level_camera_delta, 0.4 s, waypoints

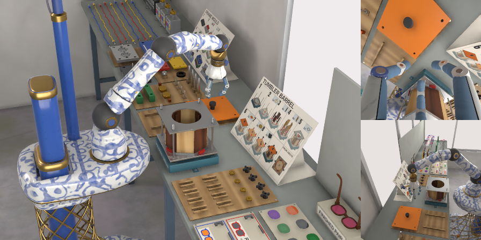R 150 1167 2108, -8 99 7, 47 10 -88, 51, tips 0 -34 147, 29 17 147, -29 17 147. Base. Camera 1349, 0 53 85, 100 0 0

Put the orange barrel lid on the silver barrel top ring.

R508564616496530489501t500500500i500500500m500500500 B500500500
